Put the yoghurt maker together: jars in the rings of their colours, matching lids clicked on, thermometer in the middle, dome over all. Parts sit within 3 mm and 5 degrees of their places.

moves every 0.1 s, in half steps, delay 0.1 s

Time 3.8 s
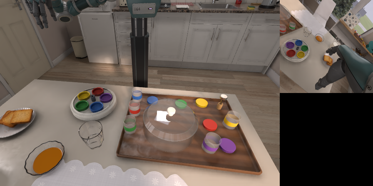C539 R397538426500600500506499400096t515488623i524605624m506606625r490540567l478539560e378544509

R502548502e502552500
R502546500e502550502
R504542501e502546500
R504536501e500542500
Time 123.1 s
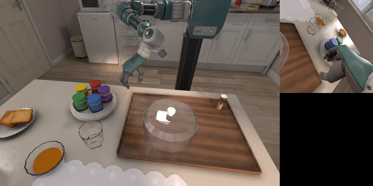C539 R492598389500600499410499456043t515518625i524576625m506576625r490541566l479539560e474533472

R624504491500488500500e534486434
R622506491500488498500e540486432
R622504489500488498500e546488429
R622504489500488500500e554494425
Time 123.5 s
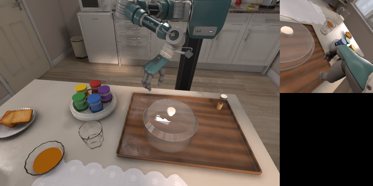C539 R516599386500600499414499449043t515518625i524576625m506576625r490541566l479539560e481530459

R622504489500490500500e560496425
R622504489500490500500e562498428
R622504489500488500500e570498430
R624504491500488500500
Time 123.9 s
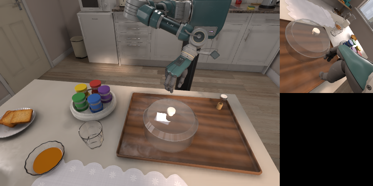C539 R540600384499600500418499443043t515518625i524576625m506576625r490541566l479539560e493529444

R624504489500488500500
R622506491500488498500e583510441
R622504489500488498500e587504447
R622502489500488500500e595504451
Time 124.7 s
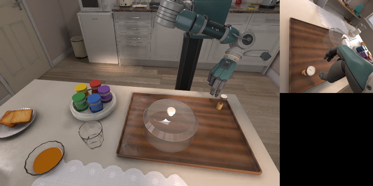C539 R587602380499600500428499431043t515518625i524576625m506576625r490541566l479539560e528531422

R544500498500496498500
R520500499
hold
hold
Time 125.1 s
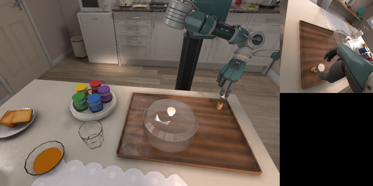C539 R595602379500600500430500429043t515518625i524576625m506576625r490541566l479539560e536532420

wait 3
R500500502
hold
R500500502
hold
hold
R502512504
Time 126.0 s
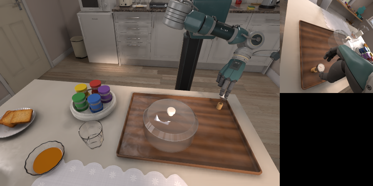C539 R594602379500600500430500429043t515518625i524576625m506576625r490541566l479539560e536532420

R502522506
R502530506
R502528504t500503500i500497500m500497500
R502526502t500509500i500492500m500492500
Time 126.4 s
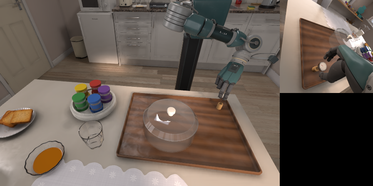C539 R594606379500600500430500429043t515518625i524576625m506576625r490541566l479539560e536534419

R502518502t500512500i500488500m500488500
Rt500512500i500488500m500488500
R500502502t500504499i500498499m500498499
Rt501510497i499498499m500498498r500500498l500501498
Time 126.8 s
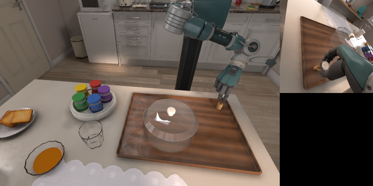C539 R595609379500600500430500429026t515526625i524566626m506567626r490541566l479539560e537537419

Rt501516495i499497498m500496497r500500497l501500497
Rt501514496i499495499
Rt501514496i499492498m500492497r500500497l501500497
Rr500500497
Rl500500498
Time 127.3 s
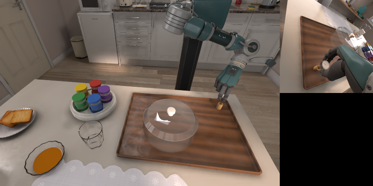C539 R594610380500600500430500429025t516528624i524568625m506568625r491540563l479539557e536537419

Rr499500497l500500498
hold
R502492502r500501497l500501498
R502482502
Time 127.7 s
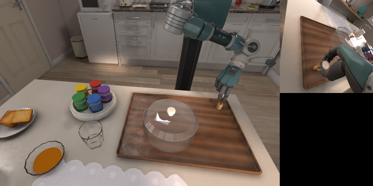C539 R594610380500600500430500429025t515528624i524567625m506568625r490540559l479539554e536537419

R502460500
R500434500r499501499l500501499e494458506
R496410502
R488400503
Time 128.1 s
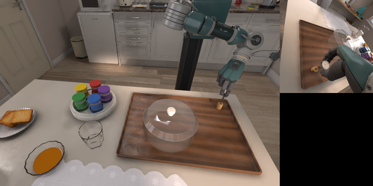C539 R594603379500600500430500429025t515528624i524567625m506568625r490541557l479540552e536533420

R470410504m500492498r500501499l500501499
R444432503
R418458506e426472532
R396478508
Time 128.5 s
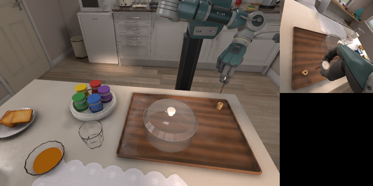C539 R586584380500600500430500429025t515528624i524567625m506567625r490542556l478542551e529523423

R384490508
R380496509502500502500
R380496509e405502561
R382496508e410502567
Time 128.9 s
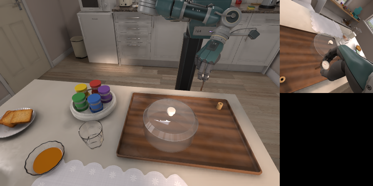C539 R563582381500600500430500429025t516528624i524567625m506567625r490542556l478542551e509522433

R382494508e410506575
R380494509e418512577
R380494509e424516580
R380494509e432518582
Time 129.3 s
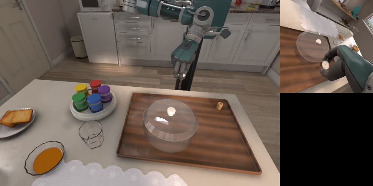C539 R542581382500600500430500429025t516528624i524567625m506567625r490542556l478542551e492523447

R382496508e440520581
R382494508e448522579
R382494508e454522579
R380494509e462522574
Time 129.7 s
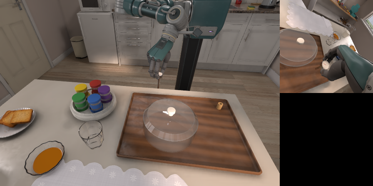C539 R518581384500600500430500429025t516528624i524567625m506567625r490542556l478542551e479526463

R380494509e468522570
R380494509e474520566
R380494509
R380494509
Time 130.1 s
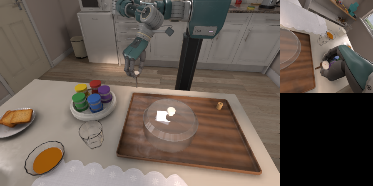C539 R490580385500600500430500429025t516528624i524567625m506567625r490542556l478542551e473531477

R382494508
R382494508500502500500
R382494508
R382496508
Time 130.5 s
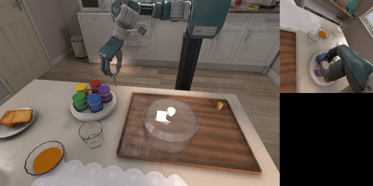C539 R466579387500600500429500429025t516528624i524567625m506567625r490542556l478542551e470534486

R390506508500500502500e498502508
R402524507
R422542506
R444560505
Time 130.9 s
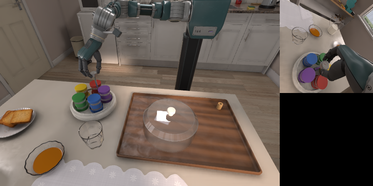C539 R446581388500600500430500429025t516528624i524567625m506567625r490542556l478542551e469535489

R466558504
R482544503
R494524502
R500510502
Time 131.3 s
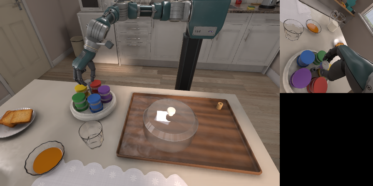C539 R437592388500600500429500429025t516528624i524567625m506567625r490542556l478542551e469538488

hold
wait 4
R504496502
R506496502
hold
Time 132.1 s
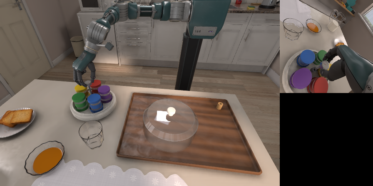C539 R437593388500600500429500429025t516528624i524567625m506567625r490542556l478542551e469539488

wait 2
R502500504500500502500
R504506504500500504500
R504510506498500504500
R504512504498498504500
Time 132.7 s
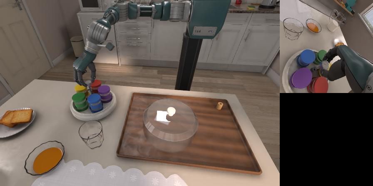C539 R437593388499600500429499429025t516528624i524567625m506567625r490542556l478542551e469539488

R504512504
R504512502
R504510502
R502508502
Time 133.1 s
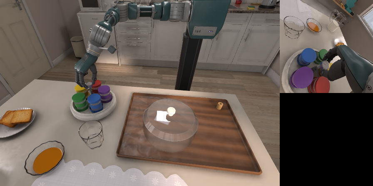C539 R438596389497600499430497429025t516528624i524567625m506567625r490542556l478542551e469540489

R502504502
hold
Rt501513497m500491497
hold
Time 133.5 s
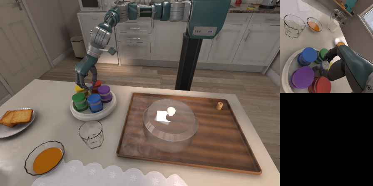C539 R437598389497600499430497429025t516528624i524567625m506567625r490542556l478542551e469540489

hold
R504508502
R504518502
R502524502
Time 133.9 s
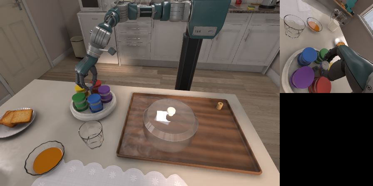C539 R437598389497600499430497429025t515527624i524566625m507567625r490542556l478542551e469540489

R502522502t501511498i499495499m499494498
R502516502t500504499i500498499m500498499
R502508502t500499500i500501500m500501500
R502502502t500499500i500502500
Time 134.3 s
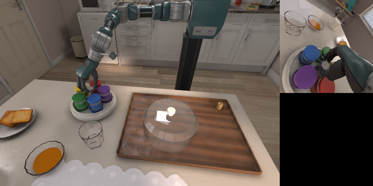C539 R438603389497600499430497429025t515526625i524567625m506567625r490542556l478542551e469541488

Rt500498500i500502500m500502500
Rt500498500i500503500m500503500
Rt500495500i500505500m500505500r500499501l500499501
Rt500496500i500503500r500497503l500500503
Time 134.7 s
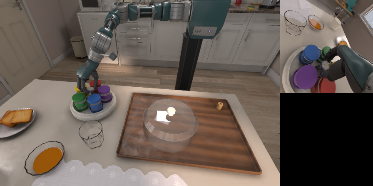C539 R438603389497600499430497429030t515524625i524569625m506569625r490542556l478542551e469541488

Ri500502500r500498506l501498505
Rl500499503
Rr500500503l501498505
Rr500500502
